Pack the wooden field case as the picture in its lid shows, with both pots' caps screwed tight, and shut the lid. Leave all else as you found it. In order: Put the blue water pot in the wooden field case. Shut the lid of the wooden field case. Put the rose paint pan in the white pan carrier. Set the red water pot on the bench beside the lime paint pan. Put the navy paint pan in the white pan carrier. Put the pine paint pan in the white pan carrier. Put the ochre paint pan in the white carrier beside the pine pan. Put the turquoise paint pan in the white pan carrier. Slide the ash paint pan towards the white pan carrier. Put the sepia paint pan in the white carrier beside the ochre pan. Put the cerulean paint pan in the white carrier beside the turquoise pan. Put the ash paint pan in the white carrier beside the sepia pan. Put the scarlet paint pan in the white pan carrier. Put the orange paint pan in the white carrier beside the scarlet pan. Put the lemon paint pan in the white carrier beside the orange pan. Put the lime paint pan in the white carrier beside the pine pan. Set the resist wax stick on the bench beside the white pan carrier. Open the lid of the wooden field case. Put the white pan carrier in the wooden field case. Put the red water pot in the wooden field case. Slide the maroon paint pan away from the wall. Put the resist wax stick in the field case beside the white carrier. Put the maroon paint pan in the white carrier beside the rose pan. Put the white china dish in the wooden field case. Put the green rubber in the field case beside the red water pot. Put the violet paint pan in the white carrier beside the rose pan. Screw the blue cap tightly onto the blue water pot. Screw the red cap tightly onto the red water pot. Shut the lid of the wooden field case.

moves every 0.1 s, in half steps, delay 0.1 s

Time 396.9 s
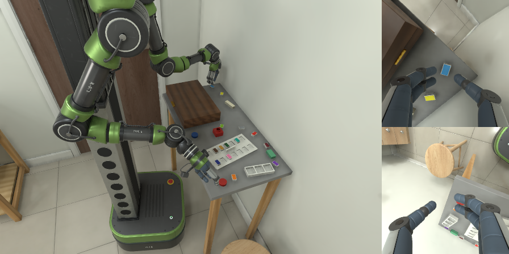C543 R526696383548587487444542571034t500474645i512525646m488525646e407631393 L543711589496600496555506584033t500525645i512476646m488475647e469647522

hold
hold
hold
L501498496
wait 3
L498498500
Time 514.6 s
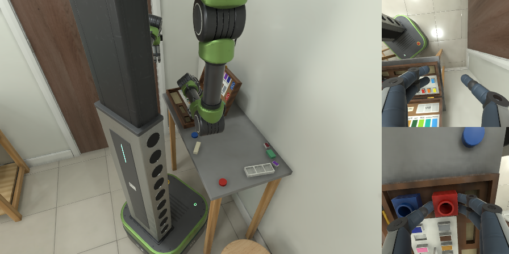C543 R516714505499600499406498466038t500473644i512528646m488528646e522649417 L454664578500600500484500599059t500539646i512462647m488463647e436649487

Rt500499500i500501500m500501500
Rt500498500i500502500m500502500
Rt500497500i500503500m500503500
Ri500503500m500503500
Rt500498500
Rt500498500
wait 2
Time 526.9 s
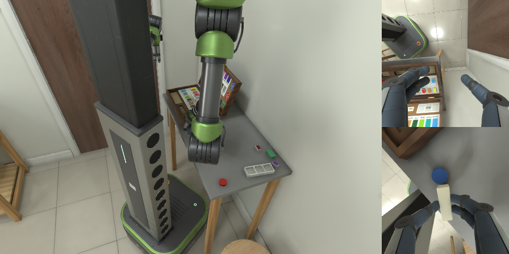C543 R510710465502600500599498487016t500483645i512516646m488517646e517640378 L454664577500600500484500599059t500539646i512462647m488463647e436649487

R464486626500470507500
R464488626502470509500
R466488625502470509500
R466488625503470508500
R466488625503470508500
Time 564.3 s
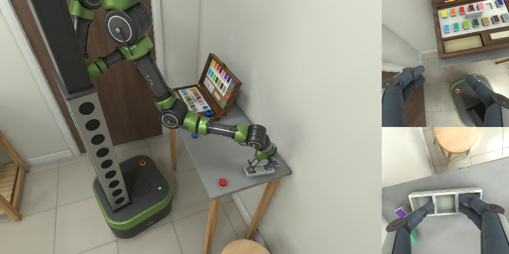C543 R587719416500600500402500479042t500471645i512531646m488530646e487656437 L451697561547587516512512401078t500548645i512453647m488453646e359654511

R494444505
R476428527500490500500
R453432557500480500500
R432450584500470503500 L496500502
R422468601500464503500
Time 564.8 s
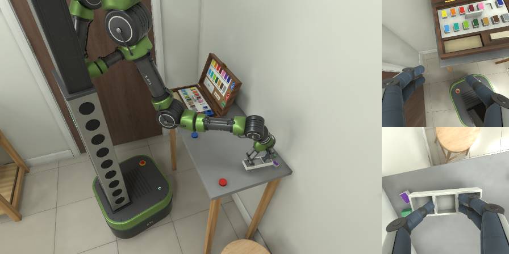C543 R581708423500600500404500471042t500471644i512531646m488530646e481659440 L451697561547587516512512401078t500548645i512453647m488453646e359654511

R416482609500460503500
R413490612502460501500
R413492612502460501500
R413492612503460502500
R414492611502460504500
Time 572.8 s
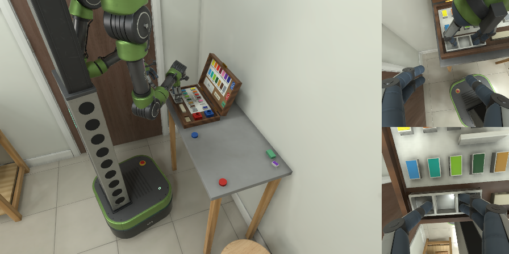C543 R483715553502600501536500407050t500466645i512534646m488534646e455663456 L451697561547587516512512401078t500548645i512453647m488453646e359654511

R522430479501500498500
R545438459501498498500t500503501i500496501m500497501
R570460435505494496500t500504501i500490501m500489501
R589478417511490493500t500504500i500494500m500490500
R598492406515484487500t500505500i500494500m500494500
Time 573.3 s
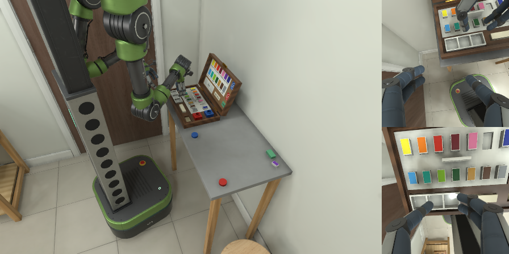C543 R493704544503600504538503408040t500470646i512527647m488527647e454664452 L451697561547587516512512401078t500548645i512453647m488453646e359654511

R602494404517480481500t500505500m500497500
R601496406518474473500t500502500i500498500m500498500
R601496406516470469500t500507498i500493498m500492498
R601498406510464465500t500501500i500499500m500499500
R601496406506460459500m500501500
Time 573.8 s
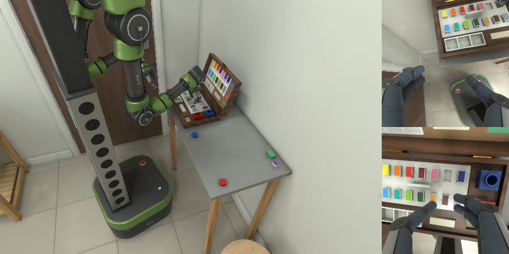C543 R515703524519596519556505417027t500476644i512522646m488521646e448664445 L451697561547587516512512401078t500548645i512453647m488453646e359654511

R599496407500454454500
R599498407494452449500
R599498407485450448500
R597498411479448446500
R595498414472448445500
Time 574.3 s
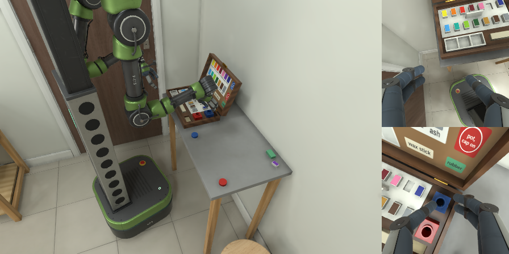C543 R537702504543586527579478442032t500475645i512524647m488524647e448664446 L451697561547587516512512401078t500548645i512453647m488453646e359654511

R589498417464448445500
R586498422459450445500
R582498427455452447500
R581498428450452454500
R579496430445452460500
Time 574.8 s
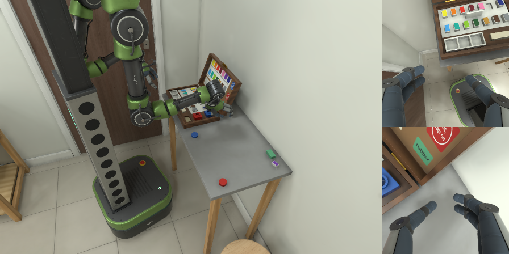C543 R556702488564572525576437485032t500475645i512524647m488524647e452664448 L451697561547587516512512401078t500548645i512453647m488453646e359654511

R578496432439452471500
R576496435435450480500
R576494438435450490500
R573494438435448495500
R571494441439448501500
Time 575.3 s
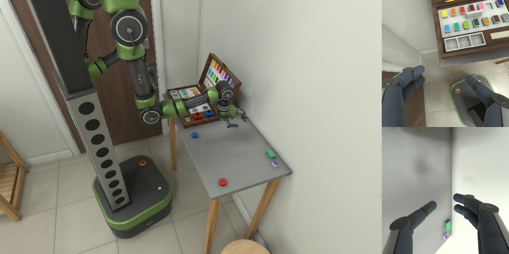C543 R572701474566572519562433541032t500475645i512524647m488524647e463663451 L451697561547587516512512401078t500548645i512453647m488453646e359654511

R568494444441446505500
R567492446444444507500
R564492446447442507500
R562492447450440509500
R559494450454438510500
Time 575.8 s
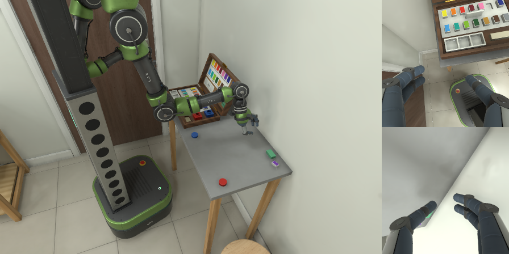C543 R586701462556582514537461584032t500475645i512524647m488524647e478660453 L451697561547587516512512401078t500548645i512453647m488453646e359654511

R558494451457436510500
R556494450460436509500
R555494452463434509500
R552496452467432507500
R550502455469434504500
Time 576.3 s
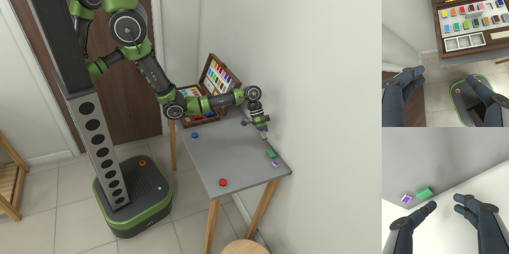C543 R599700451542590513493489599032t500475645i512524647m488524647e488656452 L451697561547587516512512401078t500548645i512453647m488453646e359654511

R542512459474442500500
R528532474484460498500
R513548487
R502544497
R497528500
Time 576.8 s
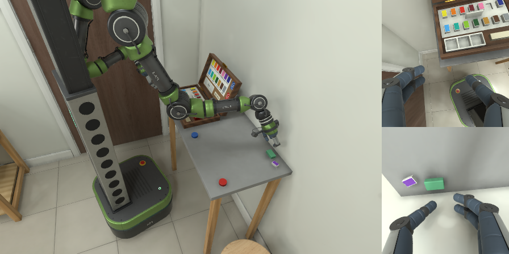C543 R605707446538591514466500594032t500475645i512524647m488524647e491655450 L451697561547587516512512401078t500548645i512453647m488453646e359654511

R497512500500500500500
R497506500
hold
hold
hold
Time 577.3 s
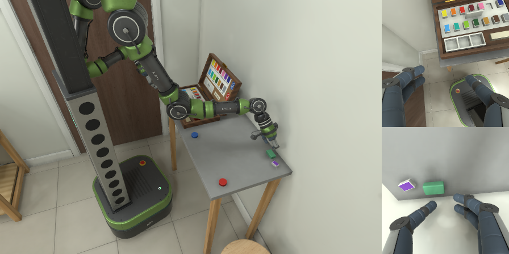C543 R605709446538591514466500594032t500475645i512524647m488524647e491655450 L451697561547587516512512401078t500548645i512453647m488453646e359654511

R497498500
hold
hold
R496498502
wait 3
R498512499
R498526496
R498536496
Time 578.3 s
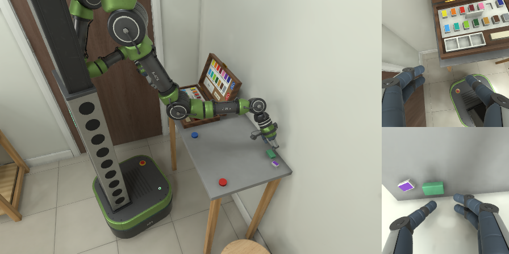C543 R604711446538591514466500594032t500475645i512524647m488524647e491655450 L451697561547587516512512401078t500548645i512453647m488453646e359654511

R498536499
R497526500
R496514499
R487506497
R475506493
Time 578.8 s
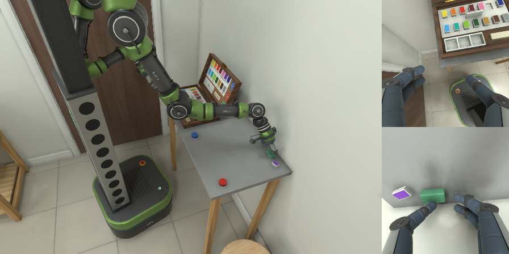C543 R604716446538591514466500594031t500475645i512524647m488524647e491655450 L451697561547587516512512401078t500548645i512453647m488453646e359654511

R466506489
R461506485
R461506485
R464506487
R475506493
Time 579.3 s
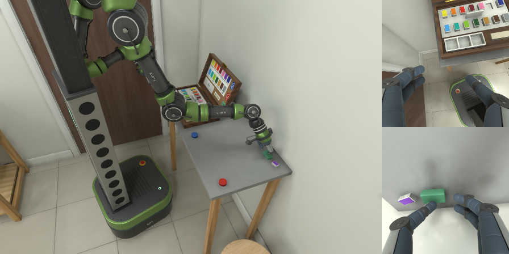C543 R599716443539591514466500594031t500475645i512524647m488524647e484658449 L451697561547587516512512401078t500548645i512453647m488453646e359654511

R484506498t500499501
hold
hold
hold
R498490493496500515500
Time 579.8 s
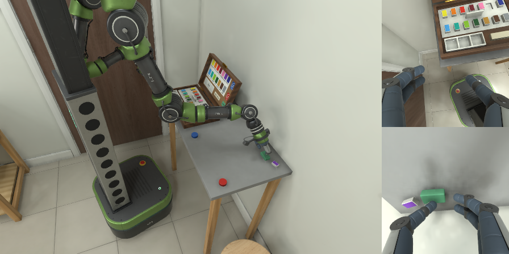C543 R597716443539591514466501594031t500475645i512524647m488524647e483658449 L451697561547587516512512401078t500548645i512453647m488453646e359654511

R501472486490500530500
R510454477483502548500
R514448473480502558500t500496500i500504500m500504500
R511462476482502552500t500488500i500512500m500512500
R506482482488500539500
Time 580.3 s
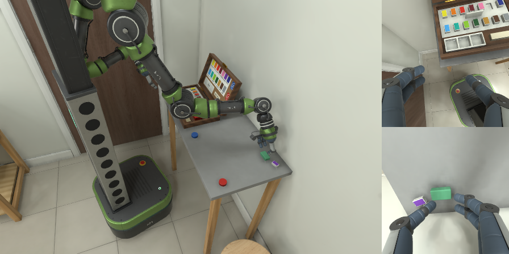C543 R598709438509600503466500594041t500470646i512528647m488528647e500650450 L451697561547587516512512401078t500548645i512453647m488453646e359654511

R500498490491500521500i500508500m500508500
R498504496
hold
R497500500500500500500
hold
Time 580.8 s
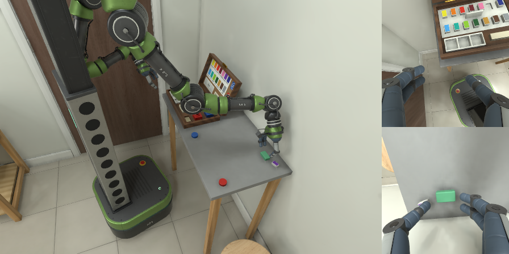C543 R598710437500600500466500594055t500463646i512535647m488536647e506647450 L451697561547587516512512401078t500548645i512453647m488453646e359654511

hold
R499516502
R500532500
R499544502
R500542500
R499530502
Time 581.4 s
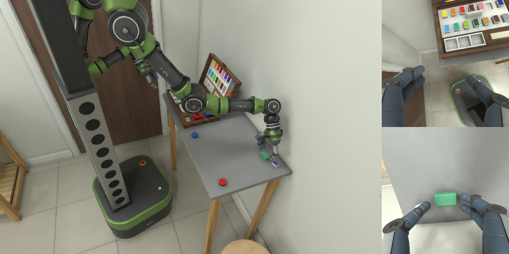C543 R598716437500600500466500594056t500463646i512535647m488536647e507646450 L451697561547587516512512401078t500548645i512453647m488453646e359654511

R497518500t500505500i500496500m500496500
R497508500i500495500m500495500
R497506500t500505500i500495500m500495500
Rt500506500i500495500m500495500
Rt500502500i500498500m500499500
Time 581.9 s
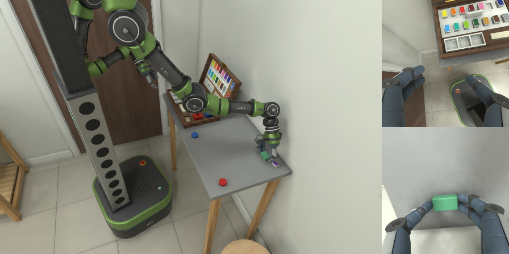C543 R598719437500600500466500594045t500468646i512531647m488531647e508645450 L451697561547587516512512401078t500548645i512453647m488453646e359654511

Rt500508498i500494499m500495499
Rt500514496i500490498m500490498
Rt500517495i500487497m500487497
hold
Ri500485496m500485496
Rt500516496
Rm500486497
hold
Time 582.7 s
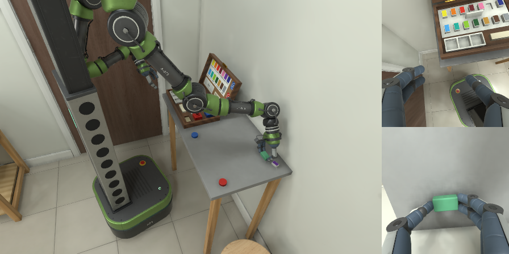C543 R598719437500600500466500594042t500470645i512530647m488530646e508645450 L451697561547587516512512401078t500548645i512453647m488453646e359654511

hold
R492472504499500494500
R483448509500502487500
R454442527499504469500
R423454547500508454500
R393470564504516452500
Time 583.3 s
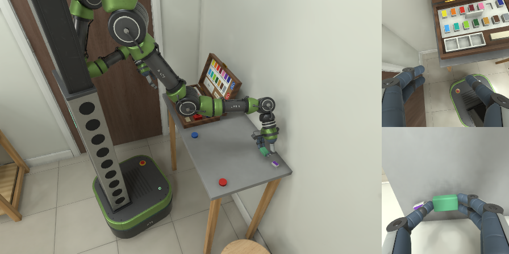C543 R593712441514599499469505595042t500470645i512530647m488530646e493654451 L451697561547587516512512401078t500548645i512453647m488453646e359654511

R381476572509526459500
R377484577516536467500
R377488577523546470500
R380492577531554473500
R382492573540560475500
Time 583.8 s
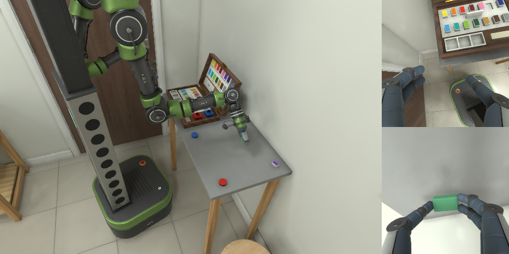C543 R568708457540591503496499600042t500470645i512530647m488530646e462663451 L451697561547587516512512401078t500548645i512453647m488453646e359654511

R390494567546560477500
R398494560552560479500
R407496555555560482500
R415496551559558485500
R420496547563556491500
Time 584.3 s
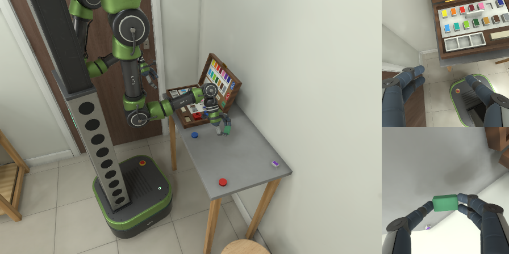C543 R548707470558581513535462585042t500470645i512530647m488530646e443663444 L451697561547587516512512401078t500548645i512453647m488453646e359654511

R425496545565556495500
R427496545567554501500
R431496543568554507500
R435496541567552514500
R439496539566552523500
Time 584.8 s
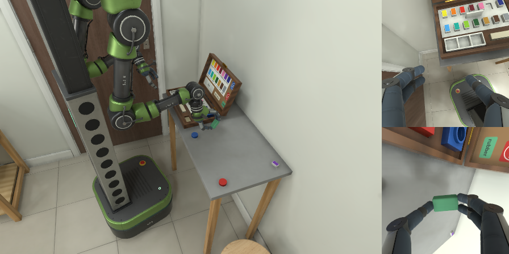C543 R533706480565572524561431539042t500470645i512530647m488530646e429660438 L451697561547587516512512401078t500548645i512453647m488453646e359654511

R442494539561552532500
R443494537555552540500
R447494535547552547500
R450496535544554551500
R453496534538556552500
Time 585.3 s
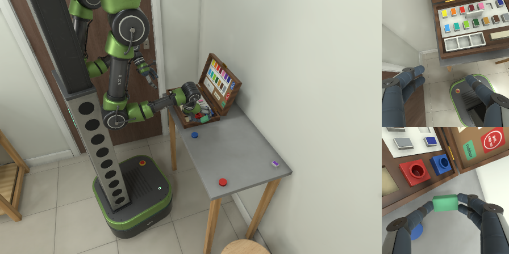C543 R521705488555578529584447485042t500470645i512530647m488530646e425659437 L451697561547587516512512401078t500548645i512453647m488453646e359654511

R454496533532558553500
R456496531528558552500
R456494531524560551500
R457494530518562549500
R458494531513564548500
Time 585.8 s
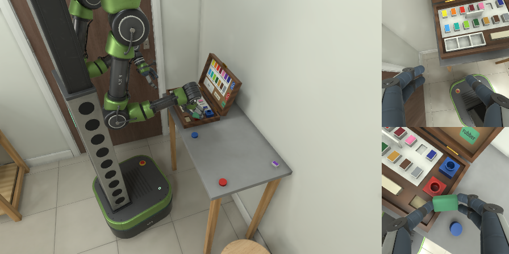C543 R511704494535590526579486441042t500470645i512530647m488530646e426659437 L451697561547587516512512401078t500548645i512453647m488453646e359654511

R460496529506564548500
R464496527497564546500
R468496526485560546500
R472496524475556546500
R480510520475542539500
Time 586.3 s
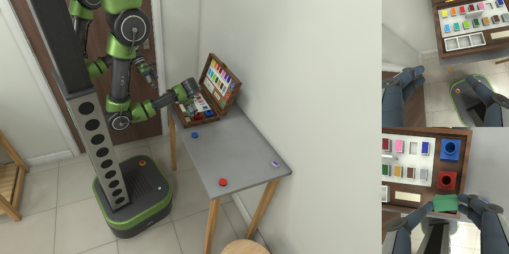C543 R503703500511599510546503411042t500470645i512530647m488530646e431661436 L450697561547587516512512401078t500548645i512453647m488453646e359654511

R487526513482526527500
R494532505490512513500
R497524500
R498512499499502502500
hold
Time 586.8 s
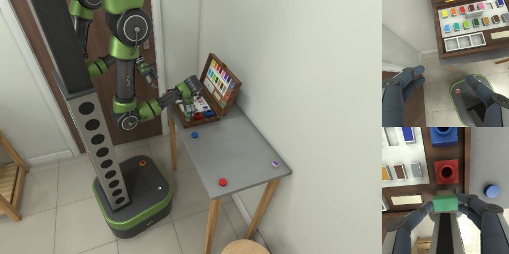C543 R501708501500600500535500406042t500470645i512530647m488530646e436662437 L451697561547587516512512401078t500548645i512453647m488453646e359654511

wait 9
R501500498
hold
hold
hold
R498500499
hold
hold
hold
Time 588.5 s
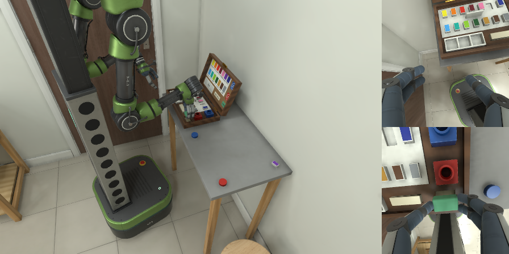C543 R502709501500600500535500406042t500470645i512530647m488530646e436662437 L451697561547587516512512401078t500548645i512453647m488453646e359654511

hold
R500510500
R501522498500502500500
R501530498
R501530498
R500524500
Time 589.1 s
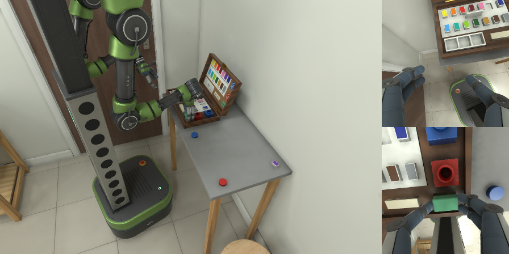C543 R502713501500600500534500406042t500470645i512530647m488530646e436662437 L451697561547587516512512401078t500548645i512453647m488453646e359654511

R500514500
hold
R498506499t500512497i500489498m500489498
Rt500504499i500496499m500496499
Rt500499500i500501500m500501500
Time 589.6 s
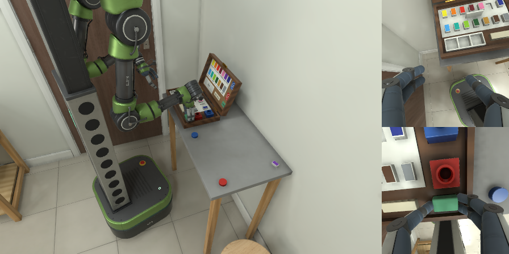C543 R502714501500600500534500406043t500469645i512530646m488530646e436662437 L450697561547587516512512401078t500548645i512453647m488453646e359654511

Rt500498500i500502500m500503500
Rt500498500i500504500m500504500
Rt500497500i500504500m500504500
hold
Ri500504501m500503501
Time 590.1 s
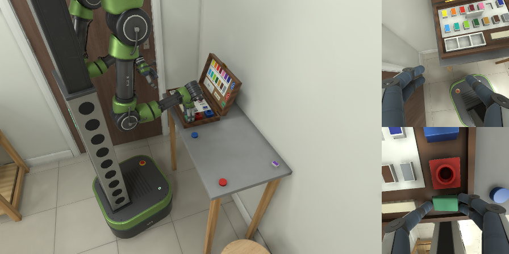C543 R502715501500600500534500406050t500465645i512533646m488533646e436662437 L451697561547587516512512401078t500548645i512453647m488453646e359654511

Rm500504501
Ri500504501
hold
Ri500504500m500504500
Ri500505500
Rm500505500
hold
Rt500505500i500496500m500496500
hold
Rt500505500i500496500m500496500
Rt500499500i500495500m500496500
Rt500506499i500497500
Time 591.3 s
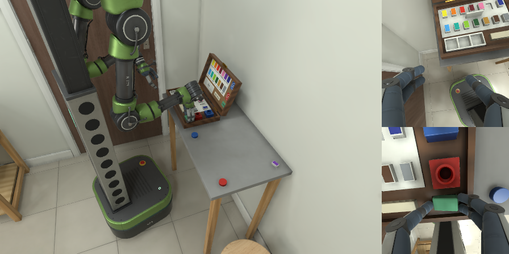C543 R502715501500600500534500406046t500467646i512530647m488530646e436662437 L451697561547587516512512401078t500548645i512453647m488453646e359654511

Rt500513497i500492499m500492499
Rt500518495i500489498m500489498
Ri500488497
Rt500517496i500487497m500487497
Rt500516496
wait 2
R502474497
R510448490
R536434467
